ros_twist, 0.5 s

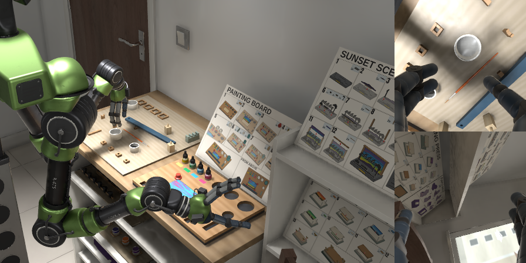R 397 -549 1040, 68 -69 24, -17 17 97, 126, tips 0 -75 146, 12 74 147, -12 74 147. L 505 241 925, -2 -3 -100, 81 59 -3, 60, tips 0 40 145, 12 -38 146, -12 -38 147. Base. Camera -434 -1352 1952, 55 66 -51, 77 -64 1

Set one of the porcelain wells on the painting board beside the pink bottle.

right_twist: {linear: {x: 0.000, y: 0.001, z: 0.000}, angular: {x: 0.00, y: 0.00, z: 0.00}}
right_gripper: {position: 0.126}
right_thumb: {thumb_x: 0.000, thumb_y: 0.000, thumb_z: 0.000}
right_index: {index_x: 0.000, index_y: 0.000, index_z: 0.000}
right_middle: {middle_x: 0.000, middle_y: 0.000, middle_z: 0.000}
left_twist: {linear: {x: -0.005, y: 0.025, z: -0.053}, angular: {x: 0.00, y: 0.00, z: -0.04}}
left_gripper: {position: 0.061}
left_thumb: {thumb_x: 0.000, thumb_y: 0.000, thumb_z: 0.000}
left_index: {index_x: 0.000, index_y: 0.000, index_z: 0.000}
left_middle: {middle_x: 0.000, middle_y: 0.000, middle_z: 0.000}
cmd_vel: {linear: {x: 0.000, y: 0.000}, angular: {z: 0.000}}
